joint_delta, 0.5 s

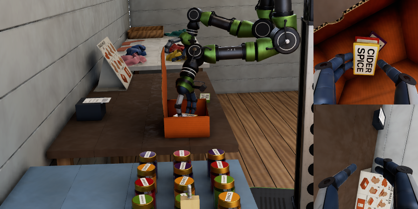R joints 7 -3 111 7 -96 -38, 555 -199 986, 70 41 -59, 48 34 81, 42, tips 0 -30 145, 12 29 147, -12 29 147. L joints 6 -13 101 -38 -69 -108, 411 318 835, 5 1 -100, 37 93 3, 56, tips 0 36 145, 12 -37 147, -12 -37 147. Torso joints 738. Base. Camera 167 1892 1326, 21 -94 -27, -98 -21 -5

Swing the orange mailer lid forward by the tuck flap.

R396524529460479681500t500501500i500500500m500500500 L509482668625366486517t500510500i500493500m500493500 B500500500
